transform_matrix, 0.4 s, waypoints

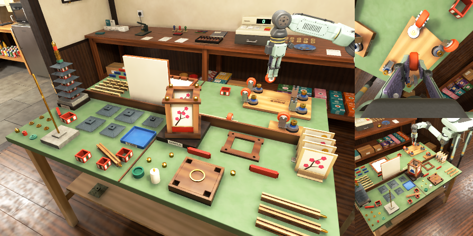R 670 -170 183, 0 0 -100, 71 -70 0, 20. Base. Camera 420 936 642, 51 -66 -56, -81 -58 -5
matrix: 0.702 0.712 -0.005 0.670 0.712 -0.702 0.000 -0.170 -0.004 -0.003 -1.000 0.183; gripper: 0.020
base: 0.000 0.000 0.000

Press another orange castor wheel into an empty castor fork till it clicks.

matrix: 0.944 0.331 -0.003 0.609 0.331 -0.944 0.002 -0.220 -0.003 -0.003 -1.000 0.175; gripper: 0.012
